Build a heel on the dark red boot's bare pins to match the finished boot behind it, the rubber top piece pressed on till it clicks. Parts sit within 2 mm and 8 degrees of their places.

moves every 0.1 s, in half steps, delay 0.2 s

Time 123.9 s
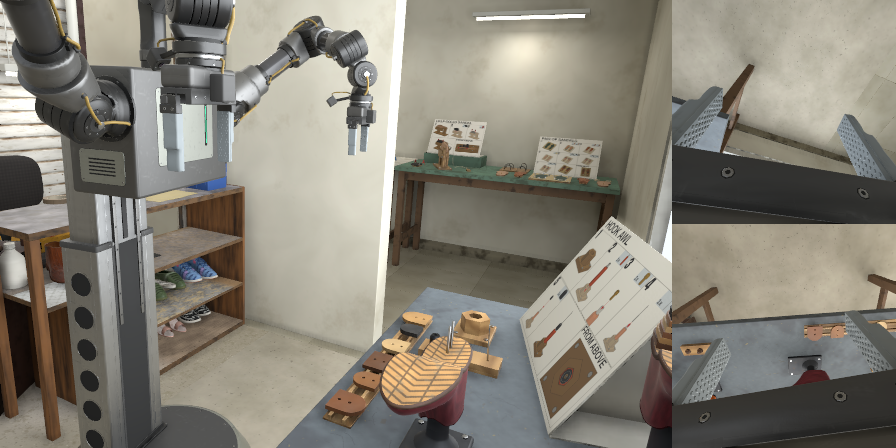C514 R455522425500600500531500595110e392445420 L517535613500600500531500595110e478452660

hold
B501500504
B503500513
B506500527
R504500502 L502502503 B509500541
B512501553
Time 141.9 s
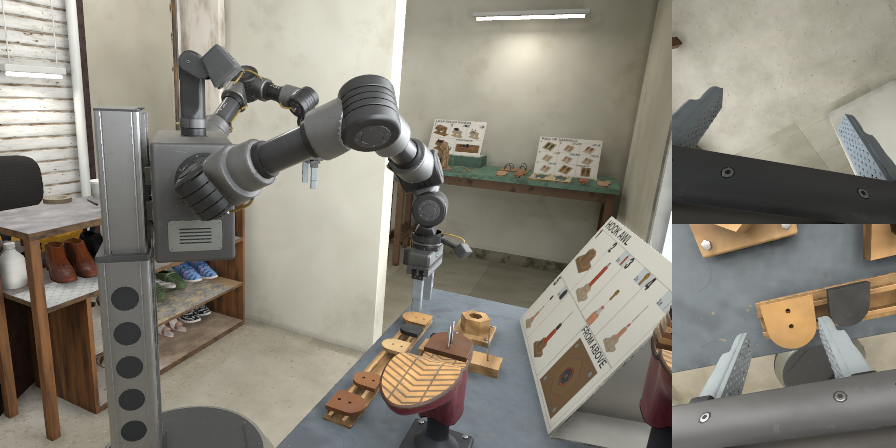C514 R552605503500600500456500410063e515503465 L479573681500600500470500595110e420489697

R494538492500502500500
R492546492
R496538496
R498524500
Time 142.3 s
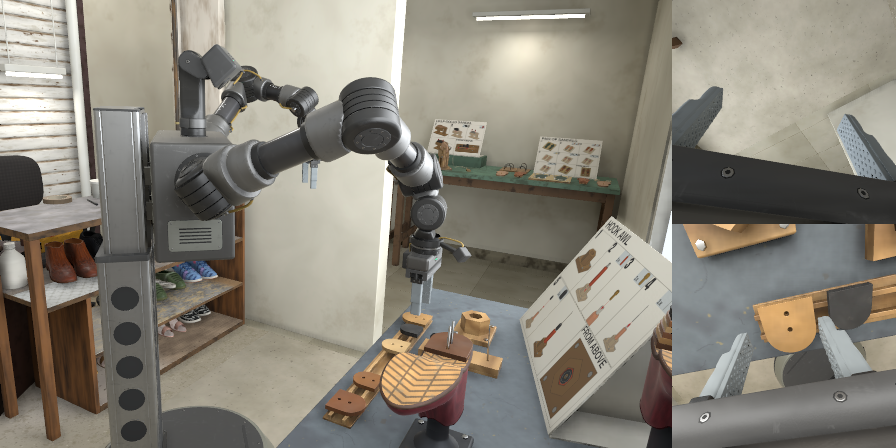C514 R551608503500600500456500410063e515505464 L479573681500600500470500595110e420489697

hold
hold
R500498500500500500479
hold
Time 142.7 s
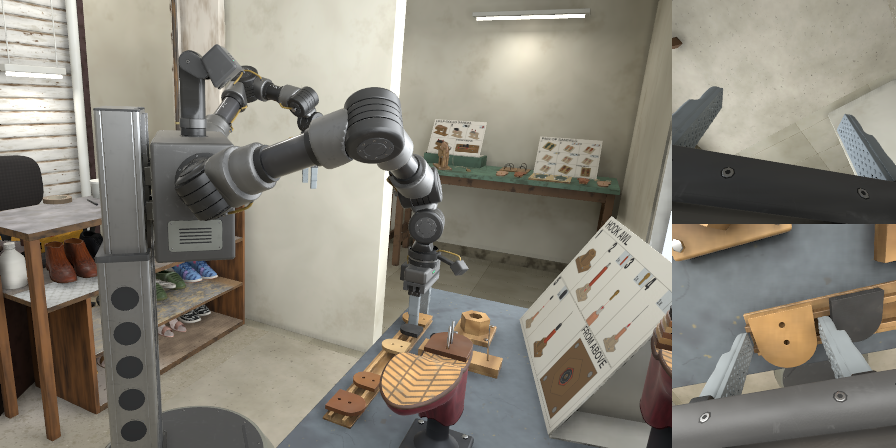C514 R551614502500600500455500411063e517508464 L479573681500600500470500595110e420489697

hold
hold
hold
hold
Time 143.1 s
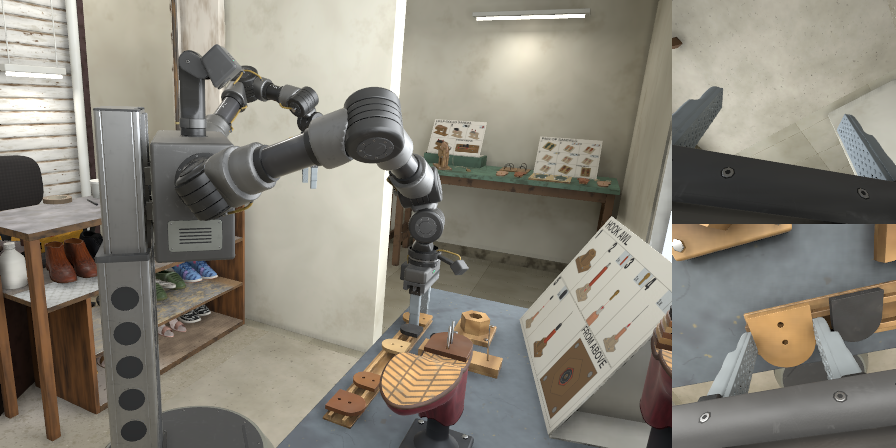C514 R551614502500600500455500411054e517508464 L479573681500600500470500595110e420489697

R500468496
R498434490500502500500
R499402480500508500500
R495392466500518500500
R496390450500534500500
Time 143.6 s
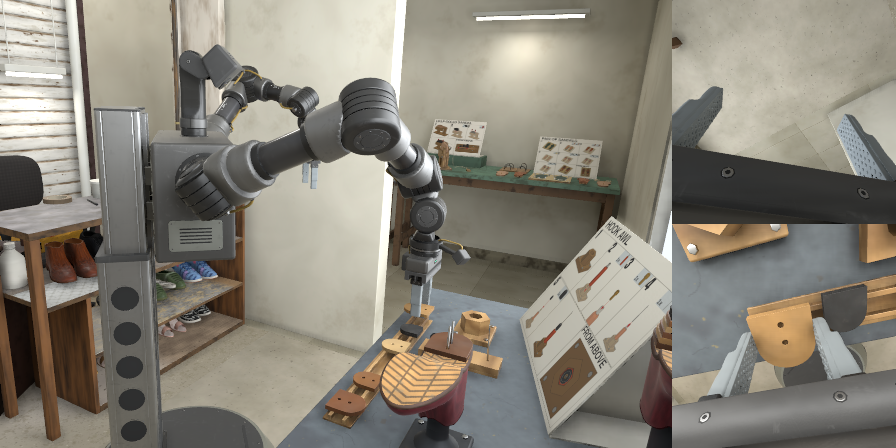C514 R551605501500600500454500411054e514504463 L479573681500600500470500595110e420489697

R495400436500546502500
R495410422500554502500e448474452
R494418410500558502500
R492430400498560502500
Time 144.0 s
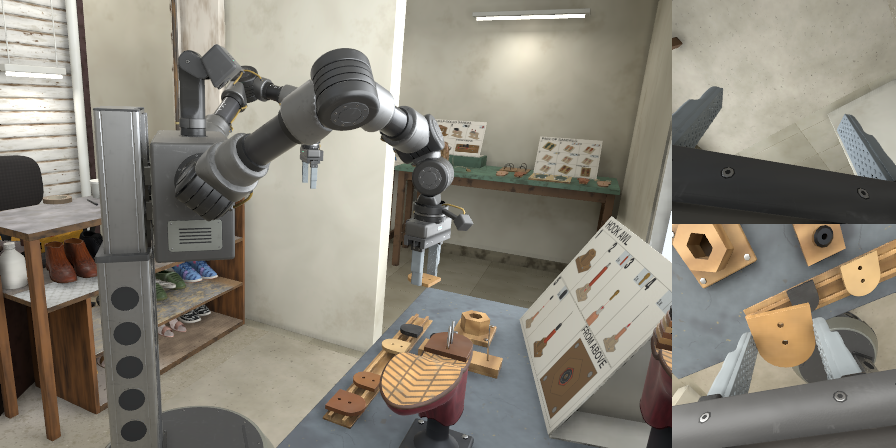C514 R550585491500600501434501425054e504494456 L479573681500600500470500595110e420489697

R493440392498562502500e450478464
R493452388498562500500e449472474
R493460384498562500500e451474480
R491468382498560500500e459478486
